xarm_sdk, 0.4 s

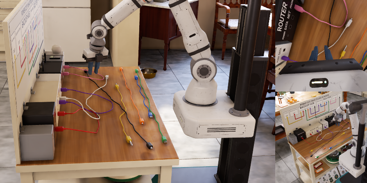R 559 -143 851, 13 -22 -97, -88 -48 -1, 22. Base. Camera 555 1654 1471, -11 -92 -37, -99 11 3
arm.set_servo_cartesian([558.9, -143.5, 851.1, -179.3, -14.8, -61.6])
arm.set_gripper_position(169)
base.move(0.0, 0.0, 0.0)

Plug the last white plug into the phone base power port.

arm.set_servo_cartesian([524.8, -209.2, 851.1, -179.5, -14.7, -79.7])
